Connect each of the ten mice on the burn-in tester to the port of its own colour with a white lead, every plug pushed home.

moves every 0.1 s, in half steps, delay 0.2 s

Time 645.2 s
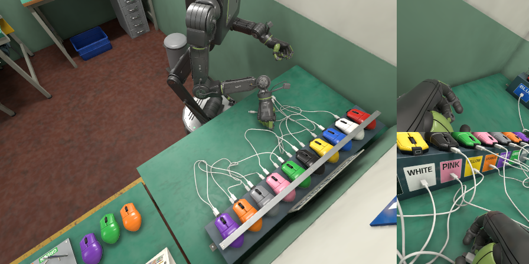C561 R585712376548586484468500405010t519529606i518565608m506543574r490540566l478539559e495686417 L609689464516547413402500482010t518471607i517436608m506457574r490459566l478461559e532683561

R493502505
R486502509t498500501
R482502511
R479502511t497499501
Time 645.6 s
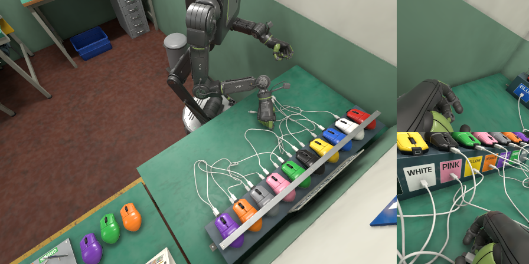C561 R584712376548586484468500405009t519530606i518565608m506543574r490540566l478539559e494686417 L609689464516547413402500482010t518471607i517436608m506457574r490459566l478461559e532683561

R478502510
R479502508t496498501
R479502508
R481502507
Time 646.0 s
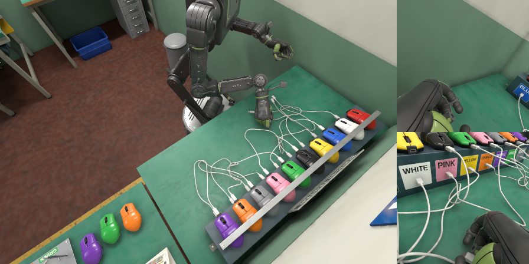C561 R581712378548586484468500405009t519530607i518565608m506543574r490540566l478539559e491686418 L609689464516547413402500482010t518471607i517436608m506457574r490459566l478461559e532683561

R485504505t496498500
hold
hold
Rt496498500
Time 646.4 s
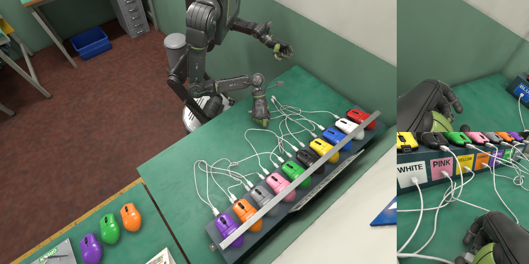C561 R578712379548586484468500405009t518530607i518565608m506543574r490540566l478539559e488686419 L609689464516547413402500482010t518471606i517436608m506457574r490459566l478461559e532683561

Rt495496500i499502500
R497502503
R499502507t495495501i500503500
R501502511t495493501i499504500
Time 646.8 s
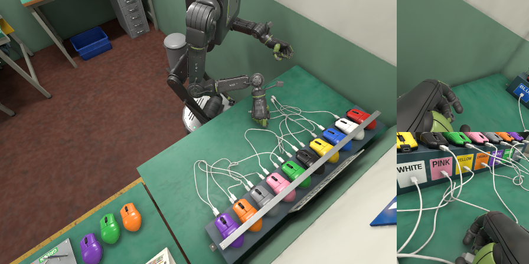C561 R578712379548586484468500405011t518529606i518565608m506543574r490540566l478539559e488686419 L609689464516547413402500482010t518471607i517436608m506457574r490459566l478461559e532683561

R501502514t496492501i500503500
R501504514t496489501i499504500
R502504513
R502494513t498491502i500502500e500500497
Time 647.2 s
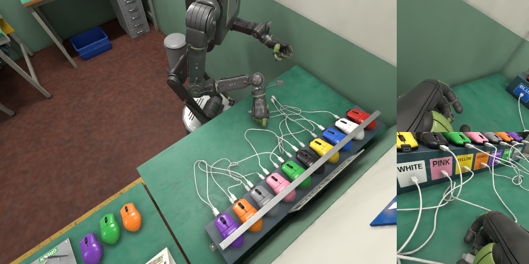C561 R578712380548586484468500405016t515525605i517569608m506543574r490540566l478539559e488687420 L609689463516547413402500482010t518471607i517436608m506457574r490459566l478461559e532683561

R501484511t499492501i500498500
R489480506t502501500
R478482507t503506500i500496500
R469484507t502504500i500498499
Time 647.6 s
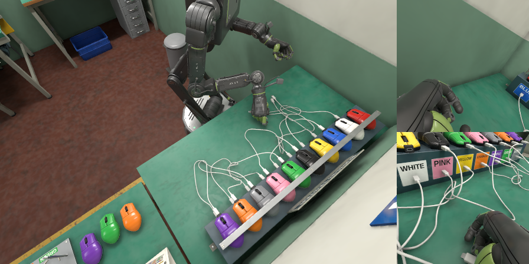C561 R578710382548587484468500405026t513517607i517572608m506543574r490540566l478539559e488687420 L609689464516547413402500482010t518471607i517436608m506457574r490459566l478461559e532683561

R466486508t501503499i501494498m500500498r500500499l500500499
R468486509499502499500t501505500i500496500m499500500r500500501l500500501
R469486510t501502499i500498500r500501500l501500500
R479490508t501500500i500500501m500500501r500500501l501500501
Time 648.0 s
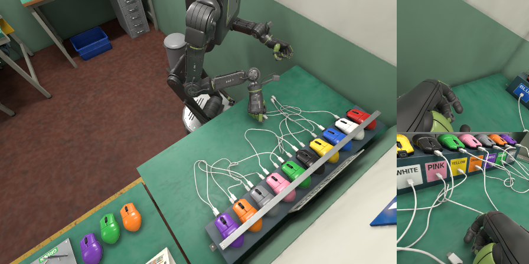C561 R572707384548586484468500405019t516521607i517567607m506543574r490540566l478539559e483686421 L609689464516547413402500482010t518471607i517436608m506457574r490459566l478461559e532683561

R492496503t501503500
Ri500499500
Rt500504500i500499500
Rt500502499i500497499r500500499
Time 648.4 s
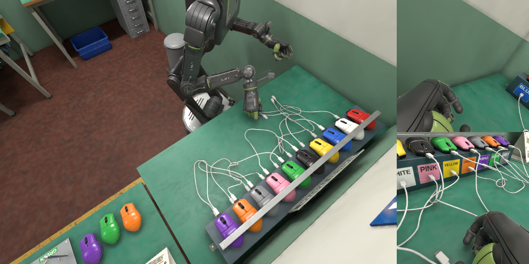C561 R567705385548586483467500405015t517524606i518565608m506543574r490540566l479539560e479685422 L609689464516547413402500482010t518471607i517436608m506457574r490459566l478461559e532683561

R510504498501512501500t500501500i500499500
R521508497501526501500t500502499i500497499e555512517
R530510497500534500500t500500501i500501501
R531510495500536500500t500501500
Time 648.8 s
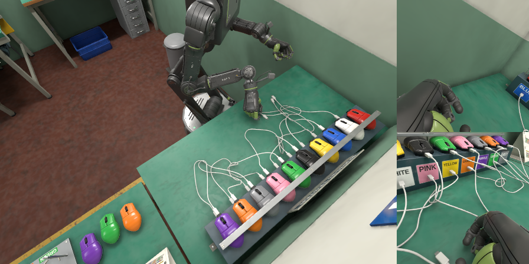C561 R568706385547586482464500407010t517528606i518564607m506543574r490540566l479539560e481686423 L609689464516547413402500482010t518471606i517436608m506457574r490459566l478461559e532683561

R530512497501534501500
R528514496501532501500
R521518497500524500500
R508522500500512500500
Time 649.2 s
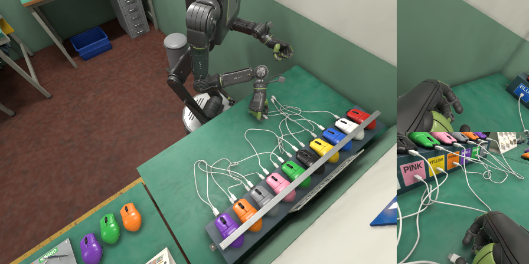C561 R574708384542586472444501417010t517529606i518564608m506543574r490540566l479539560e497688429 L609689464516547413402500482010t518471607i517436608m506457574r490459566l478461559e532683561

R500516500
Rr500500501
hold
Rt500504501i501495500
